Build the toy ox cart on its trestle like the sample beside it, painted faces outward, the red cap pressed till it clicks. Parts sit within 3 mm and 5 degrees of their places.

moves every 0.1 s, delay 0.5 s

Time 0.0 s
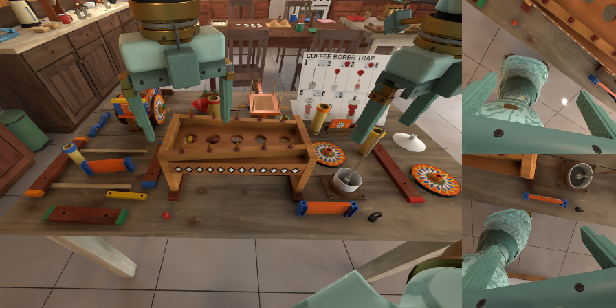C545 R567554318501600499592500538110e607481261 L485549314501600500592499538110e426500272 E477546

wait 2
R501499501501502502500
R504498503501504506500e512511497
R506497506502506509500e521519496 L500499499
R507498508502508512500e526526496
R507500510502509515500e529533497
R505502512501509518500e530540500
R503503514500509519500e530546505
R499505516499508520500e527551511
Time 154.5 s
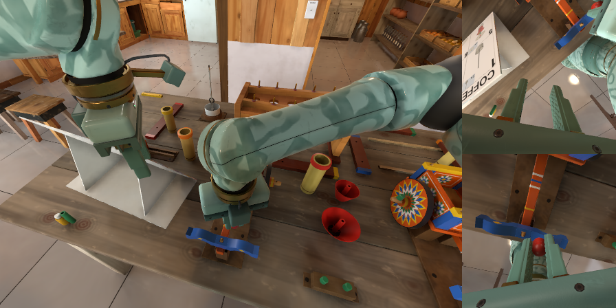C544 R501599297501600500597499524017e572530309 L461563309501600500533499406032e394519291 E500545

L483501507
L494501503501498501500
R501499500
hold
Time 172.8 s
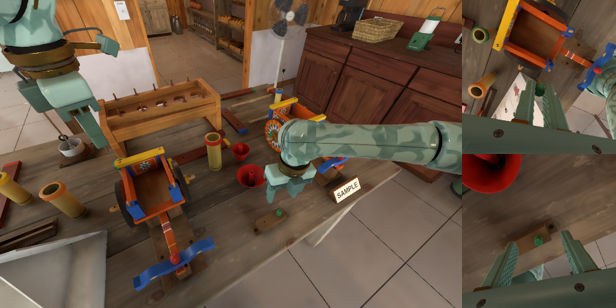C544 R537618325500600500597500523060e602548299 L439558320501600500568500427012e382519279 E500545

R500508491500500500474
R499517483
R499522485499501499500
R500522492
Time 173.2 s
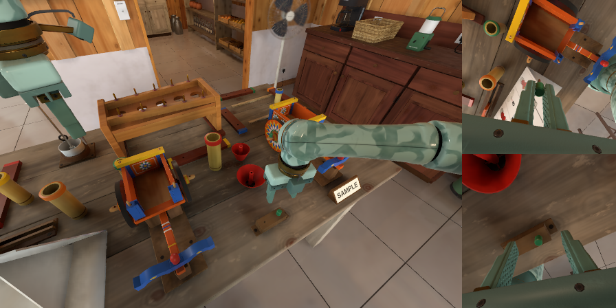C544 R537618325500600500597500523060e602548298 L433554320500600500568500427012e379517275 E500545

R500520497500500500500
R500514499
R500507500
hold
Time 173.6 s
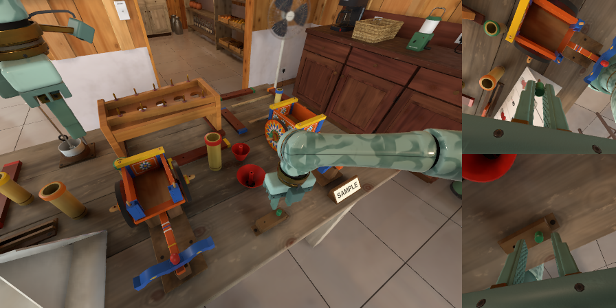C544 R536624321501600500598500522034e602552298 L433554320500600500568500427012e379517275 E500545

hold
R500499499500500500466
hold
hold
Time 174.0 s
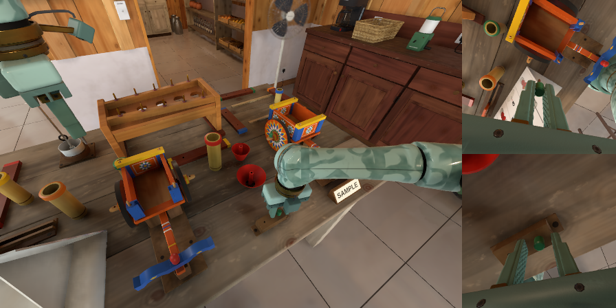C544 R536631320501600499598500522034e601556298 L433554320500600500568500427012e379517275 E500545

hold
hold
hold
R500487500
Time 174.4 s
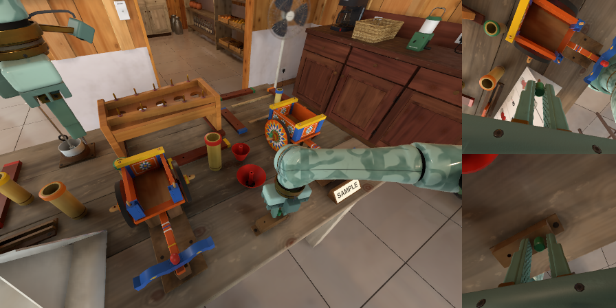C544 R536631320501600499598500522013e601556298 L433554320500600500568500427012e379517275 E500545

R500474500
R500469500500499500500
R499470501500497500500
R496474508500489500500
R493479515500479500500
R490483521500473500500
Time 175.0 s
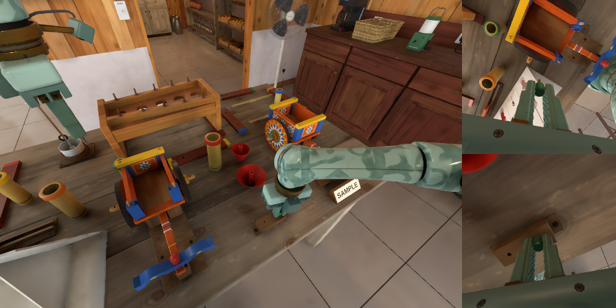C544 R536629320501600500598500522013e602555298 L433554320500600500568500427012e379517275 E500545

R489486523500469500500
R489486524500468500500
R488486524500467500500
R488486524501467500500
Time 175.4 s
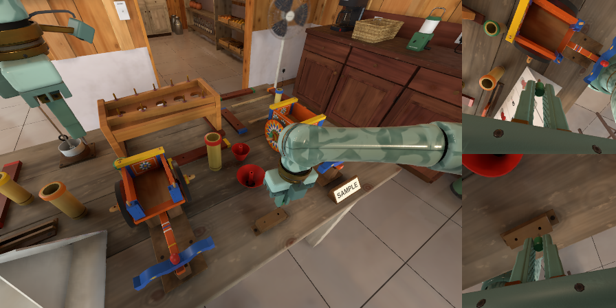C544 R535616322500600500595500530013e602547299 L433554320500600500568500427012e379517275 E500545

R488486524501468500500
R489486524501468500500
R489486524501467500500
R488485524500467500500
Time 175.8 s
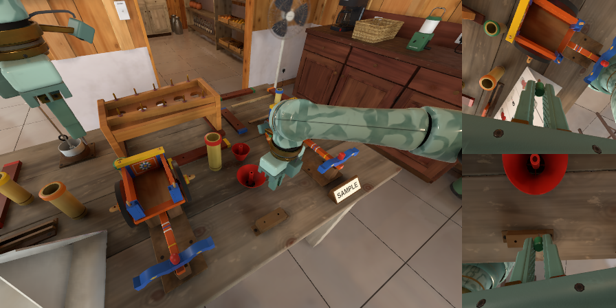C544 R531609332500600499573501569013e596546302 L433554320500600500568500427012e379517275 E500545

R488485524501467499500
R488486524501468500500
R489487523501469500500
R491488520501473500500
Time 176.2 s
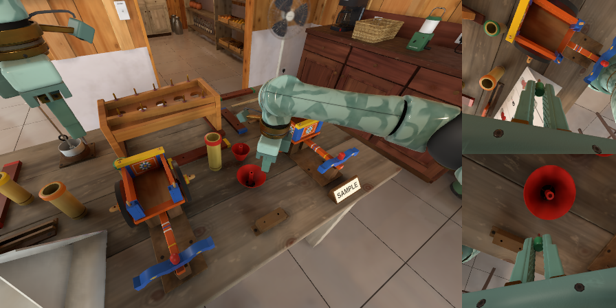C544 R526603343500600500530500595013e588546306 L433554320500600500568500427012e379517275 E500545

R493490515501479500500
R496494508501489500500
hold
hold
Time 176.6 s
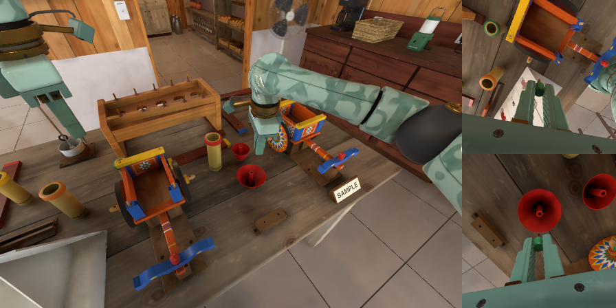C544 R521597354500600499481501598013e577546309 L433554320500600500568500427012e379517275 E500545

R501500500500500500500
hold
hold
hold
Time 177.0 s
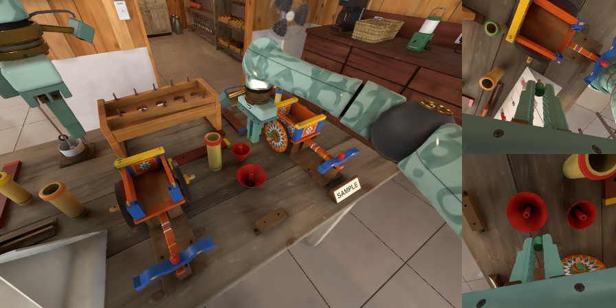C544 R517593360499600500451500587013e568546310 L433554320500600500568500427012e379517275 E500545

B499504500
B496512500
B494521499
B492529499
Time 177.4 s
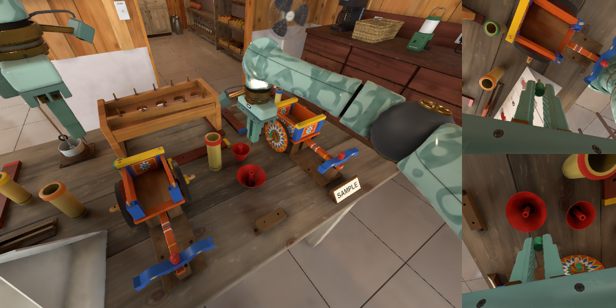C544 R518593361499600500451500587013e568546310 L433554320500600500568500427012e379517275 E500545

B490535499
B488539499
B487542499
B487544499
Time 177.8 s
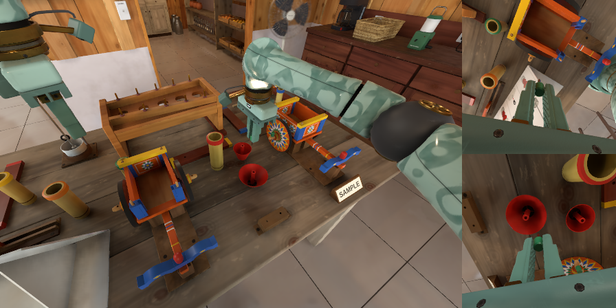C545 R517593361499600500451500587013e569546310 L433554320499600500568500427012e380517275 E500545

B488545499
B488543499
B489539499
R501499499 B490533499
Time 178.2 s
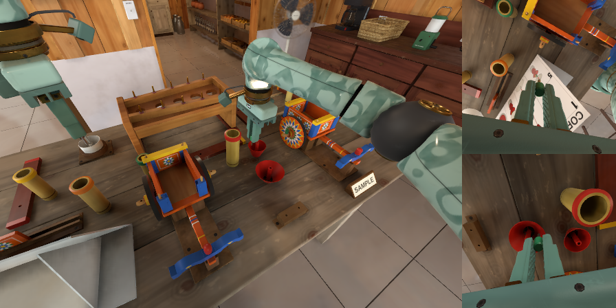C545 R517593361499600500451500587013e570546310 L433554320500600500568500427012e381517275 E500545

B492527499
B494520499
B497511499
hold
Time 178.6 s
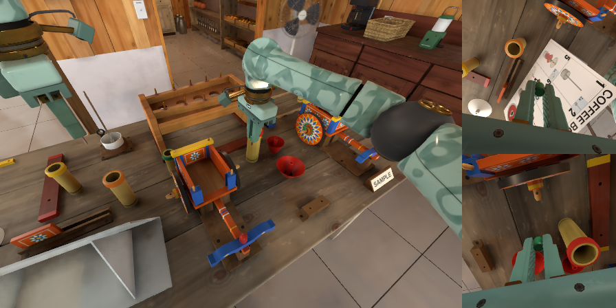C545 R518593361500600500451500587013e571546310 L433555320500600500568500427012e382517275 E500545

hold
hold
hold
hold
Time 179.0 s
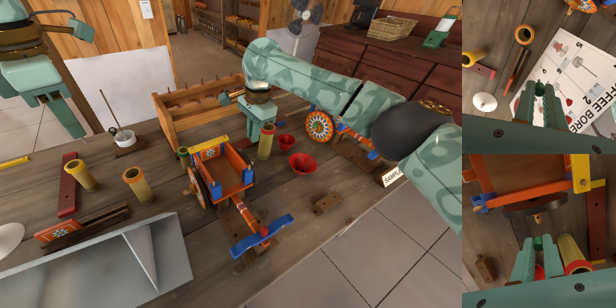C544 R518593361500600500451500587013e569546310 L433555320500600500568500427012e380518275 E500545

hold
hold
R503510499 L509509502500502500500
R505520499 L518520506500503500500
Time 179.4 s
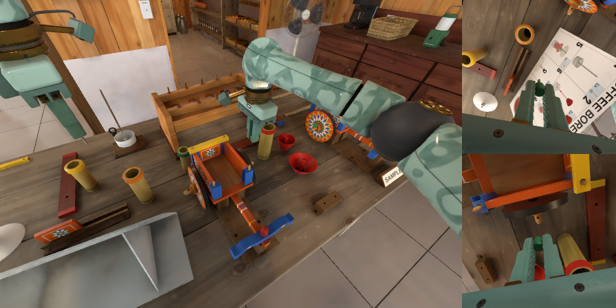C544 R517593361499600500451500587013e568546310 L433554320500600500568500427012e379517275 E500545

R504523499 L526528509500504500500
R501520500 L530531510500505500500
R500512499 L530533510501506499500
L530533510501506499500
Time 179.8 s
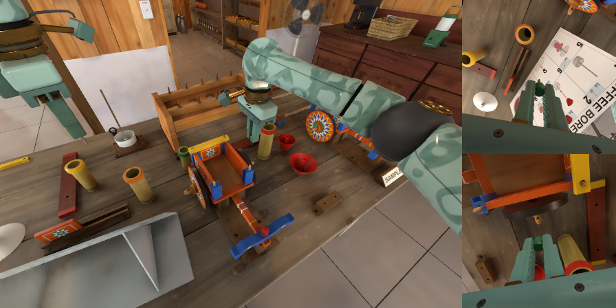C544 R518594361499600500451500587013e568546310 L433555320500600500568500427012e379518275 E500545

L531533510501506500500
L532533511501506500500
L531534511501506499500
L530534511500505499500
